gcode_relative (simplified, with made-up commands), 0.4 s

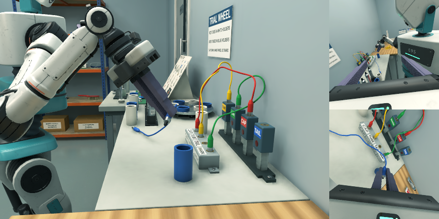R 168 -629 157, 43 -41 -81, 10 -87 49, 13. L 349 46 395, -41 -88 -22, -90 43 -5, 128. Camera -242 -1059 306, 66 71 -23, 73 -68 0

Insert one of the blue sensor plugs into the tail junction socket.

T1 G91 G1 X42.4 Y1.9 Z7.4 A2.6 B-14.9 C-7.3 S0.3
